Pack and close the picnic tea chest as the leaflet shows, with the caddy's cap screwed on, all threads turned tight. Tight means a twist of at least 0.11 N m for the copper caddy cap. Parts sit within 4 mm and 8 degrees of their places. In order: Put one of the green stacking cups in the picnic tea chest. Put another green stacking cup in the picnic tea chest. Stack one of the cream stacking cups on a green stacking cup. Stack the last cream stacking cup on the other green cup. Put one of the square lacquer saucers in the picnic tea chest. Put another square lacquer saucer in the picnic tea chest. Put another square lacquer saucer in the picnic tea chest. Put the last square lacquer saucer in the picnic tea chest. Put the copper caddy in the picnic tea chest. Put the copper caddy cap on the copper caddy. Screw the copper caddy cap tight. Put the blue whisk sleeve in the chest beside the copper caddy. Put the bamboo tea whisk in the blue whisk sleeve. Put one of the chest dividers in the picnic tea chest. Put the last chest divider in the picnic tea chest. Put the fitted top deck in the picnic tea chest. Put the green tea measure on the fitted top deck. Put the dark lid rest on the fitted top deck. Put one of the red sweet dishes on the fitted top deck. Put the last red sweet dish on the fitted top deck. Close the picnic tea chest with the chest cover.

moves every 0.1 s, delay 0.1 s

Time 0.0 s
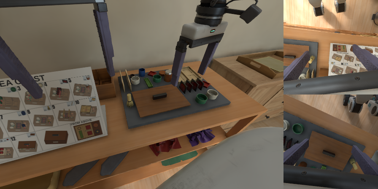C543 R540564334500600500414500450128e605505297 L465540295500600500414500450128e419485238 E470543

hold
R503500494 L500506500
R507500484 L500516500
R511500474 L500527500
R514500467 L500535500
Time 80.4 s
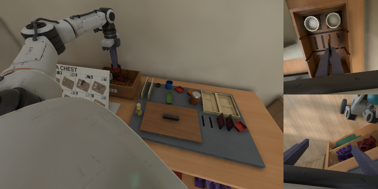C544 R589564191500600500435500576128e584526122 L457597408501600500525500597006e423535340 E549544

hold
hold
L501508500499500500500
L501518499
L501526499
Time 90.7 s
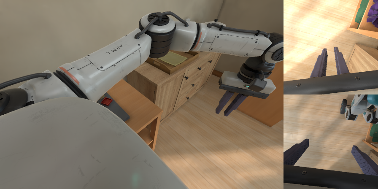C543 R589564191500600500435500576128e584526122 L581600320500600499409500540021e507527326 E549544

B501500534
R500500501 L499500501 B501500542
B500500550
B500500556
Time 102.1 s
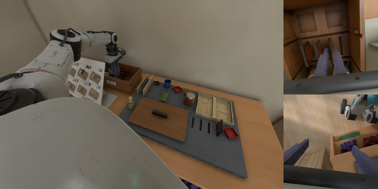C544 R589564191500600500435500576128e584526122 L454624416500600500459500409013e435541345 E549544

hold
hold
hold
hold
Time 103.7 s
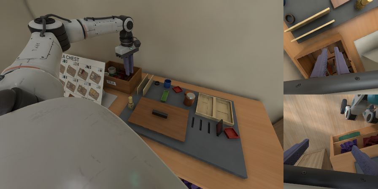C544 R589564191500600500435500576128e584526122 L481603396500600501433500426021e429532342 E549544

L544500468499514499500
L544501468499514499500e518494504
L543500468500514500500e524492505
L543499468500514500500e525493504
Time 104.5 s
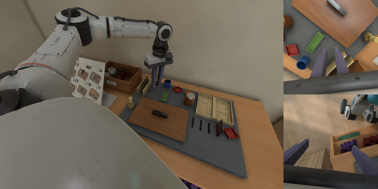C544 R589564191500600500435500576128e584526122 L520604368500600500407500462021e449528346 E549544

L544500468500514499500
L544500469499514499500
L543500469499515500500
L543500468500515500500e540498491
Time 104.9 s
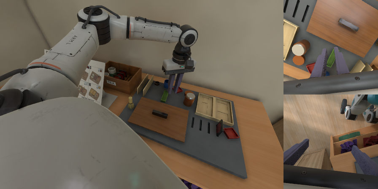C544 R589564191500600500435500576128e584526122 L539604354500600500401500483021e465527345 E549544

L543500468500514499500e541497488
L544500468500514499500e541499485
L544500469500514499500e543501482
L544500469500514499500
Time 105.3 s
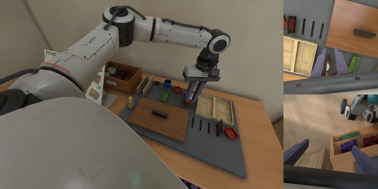C544 R589564191500600500435500576128e584526122 L558603340500600500400500505021e484526340 E549544

L543502468500515500500
L542504469500514500500
L539508471500513499500
L535511475500512499500
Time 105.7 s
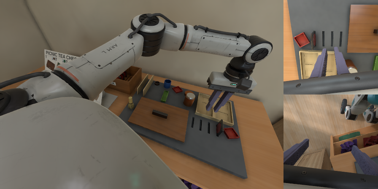C544 R589564191500600500435500576128e584526122 L577604326499600500404499527021e503529329 E549544

L525514482500508499500
L516514489501505499500
L508509496
hold
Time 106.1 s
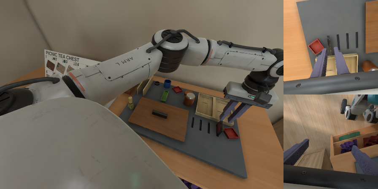C544 R589564191500600500435500576128e584526122 L589610317500600500408500540021e514535318 E549544

hold
L500499500
hold
hold
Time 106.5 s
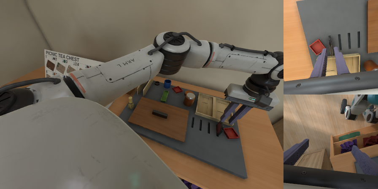C544 R589564191500600500435500576128e584526122 L590611317500600500408500540021e515536318 E549544

L500508501
L500517501499499500500e501506499
L500522500
L500522500500499500500
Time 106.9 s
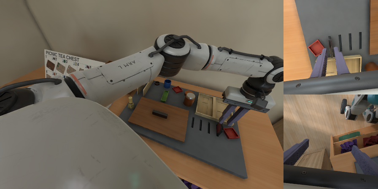C544 R589564191500600500435500576128e584526122 L590615317500600499408500539021e515537318 E549544

L500519500
L500514500
L500507500
L500502500
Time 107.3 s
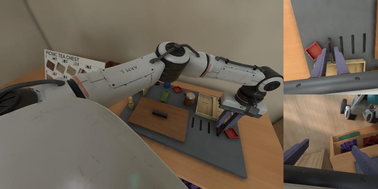C544 R589564191500600500435500576128e584526122 L590623317500600500408500539021e516541317 E549544

hold
L500500500500500500479
hold
hold
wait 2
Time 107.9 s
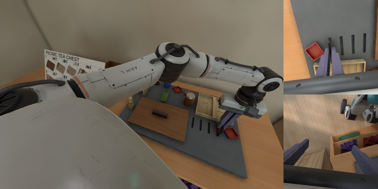C544 R589564191500600500435500576128e584526122 L590623317500600500408500539006e516541317 E549544

hold
L500490500
L500478500
L499466501500501500500
L495459503500502500500e494476506
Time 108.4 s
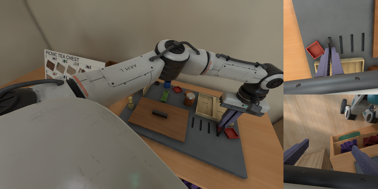C544 R589564191500600500435500576128e584526122 L590618317500600500408500539006e515539318 E549544

L486456509500504500500e485473514
L475459516500508501500e475475521
L466467522499511501500e467478526
L460476526499513500500
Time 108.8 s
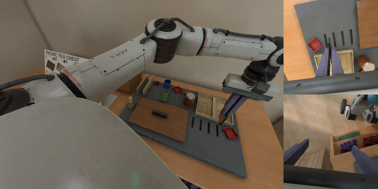C544 R589564191500600500435500576128e584526122 L584600321500600500411500545006e508528324 E549544

L457486528500514501500
L455493529500515501500
L455497529500515501500
L454500530500515501500e455500519
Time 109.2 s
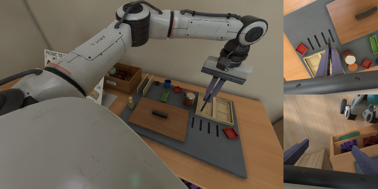C544 R589564191500600500435500576128e584526122 L565593333501600500423501563006e490524337 E549544

L454501530500515501500e456500515
L455500530500515501500e456502512
L455500529500515501500e457503509
L455500529500514501500
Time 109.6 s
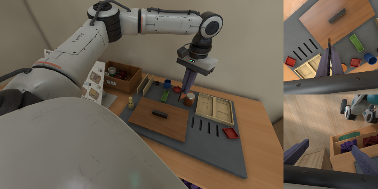C544 R589564191500600500435500576128e584526122 L545593346501600500439500579006e470524344 E549544

L454500530500514501500
L454500530500515500500
L455500530500515500500
L455500530500515501500e465505497
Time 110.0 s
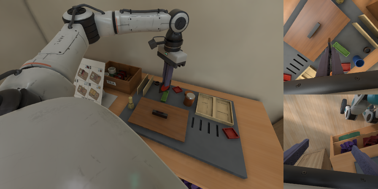C544 R589564191500600500435500576128e584526122 L525593359501600500459501591006e450528346 E549544

L455500530500515501500e467503495
L455500529501515500500
L454500529501515500500
L454500530500516501500
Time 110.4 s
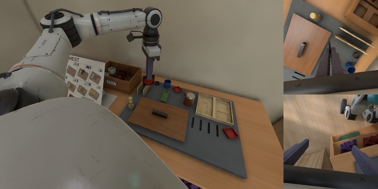C544 R589564191500600500435500576128e584526122 L505593373501600500480501598006e435530344 E549544

L455500530500515501500
L455500530501515501500
L455500530501515500500
L454500530501515500500
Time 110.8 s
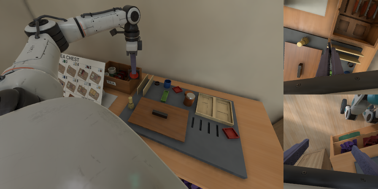C544 R589564191500600500435500576128e584526121 L485593386500600499503501600006e425534341 E549544

L454501530501516501500
L455502529501515501500
L459504527500514501500e498498498
L463506524500513501500
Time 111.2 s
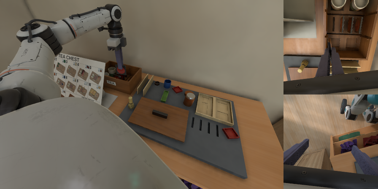C544 R589564191500600500435500576128e584526122 L464593399500600500526500597006e420536339 E549544

L473507519501510500500
L482508513501506500500
L491505507501503501500
hold
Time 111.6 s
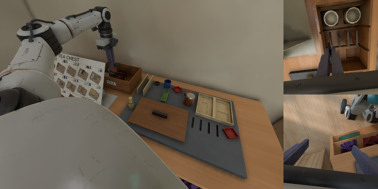C544 R589564191500600500435500576128e584526122 L452596407500600499540500592006e421536339 E549544

hold
hold
L500508499
L500517499500501499500
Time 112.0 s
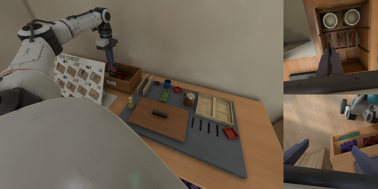C544 R589564191500600500435500576128e584526122 L451597408499600500541500591006e421536340 E549544

L500526499
L501531499
L500533500
L500531500
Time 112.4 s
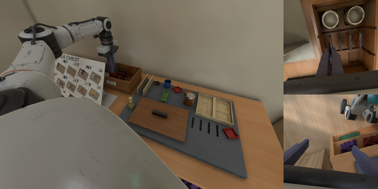C544 R589564191500600500435500576128e584526122 L451607407500600500542500591006e420538339 E549544

L500526500
L500520500
L500513500
L500509500
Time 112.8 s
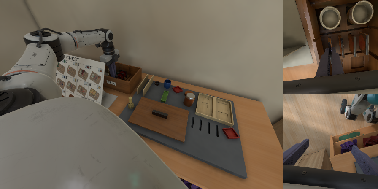C544 R589564191500600500435500576128e584526122 L451619407500600500542500591006e421541340 E549544

L500508500
L500508500
L500505500
hold
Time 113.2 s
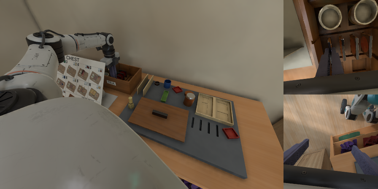C544 R589564191500600500435500576128e584526122 L451623407500600500542500591006e421541340 E549544

hold
L500500500499500500510
L500500500499500500507
L500500500500500500500
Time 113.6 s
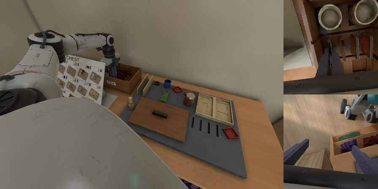C544 R589564191500600500435500576128e584526122 L451624408500600499542501591006e422542340 E549544

hold
hold
hold
hold
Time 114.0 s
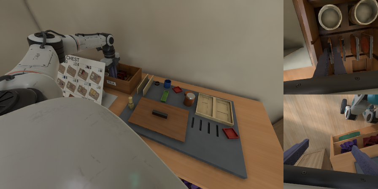C544 R589564191500600500435500576128e584526122 L451624407500600500542500591013e422542340 E549544

hold
hold
hold
hold
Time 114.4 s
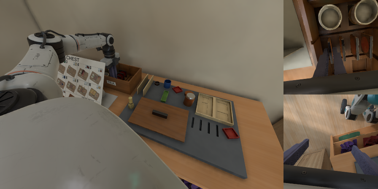C544 R589564191500600500435500576128e584526122 L451624407500600500542500591013e422542340 E549544

hold
hold
L500491500
L500481500
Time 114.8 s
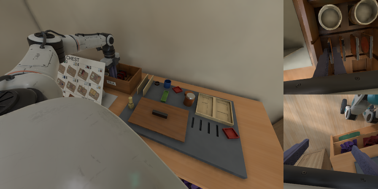C544 R589564191500600500435500576128e584526122 L451623407500600499542500591013e422542340 E549544

L500470500
Re500500500 L503465499e498490499
L517468493500498500500
L532476487500496500540
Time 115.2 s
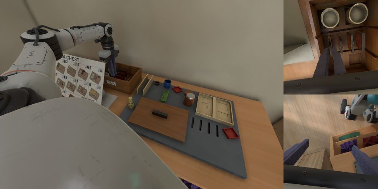C544 R589564191500600500435500576128e584526122 L453610407501600500541500591013e420539339 E549544

L541486483500495501540
L546493482499495500540
L547497481499496500540
L547499480500495500540
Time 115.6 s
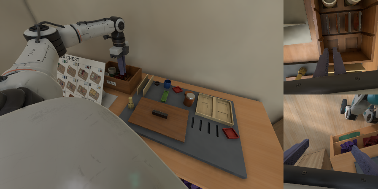C544 R589564191500600500435500576128e584526122 L471604400500600500534500594016e423537341 E549544

L547500480500495500533e520494507
L547500481499495500500e524491507
L547499481500495499500
L547500480500495499500
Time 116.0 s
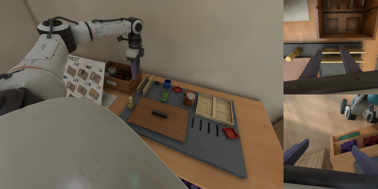C544 R589564191500600500435500576128e584526122 L492604391499600500527500596056e432534344 E549544

L546501481500495500500
L546501482500495500500
L544501482500496500500
L540501483499496499500e530496502
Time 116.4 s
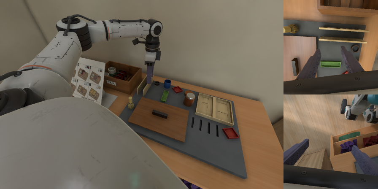C544 R589564191500600500435500576128e584526122 L512604382499600500520500598060e445533346 E549544

L534501486500496499500
L525501490
L513501495500499500500
L504500499
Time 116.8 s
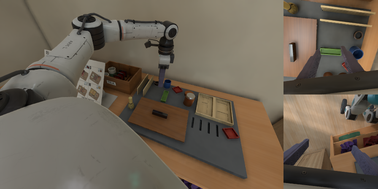C544 R589564191500600500435500576128e584526122 L525605377499600500515500599060e456532347 E549544

hold
hold
B500500495
B500500482
L501500499 B500500465
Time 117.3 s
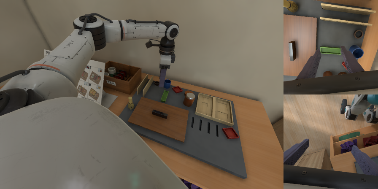C544 R589564191500600500435500576128e584526121 L526605377499600500515500599060e457532347 E549544

R500500499 B500500450
R500500498 B500500441
L501500500 B500500440
B500500447
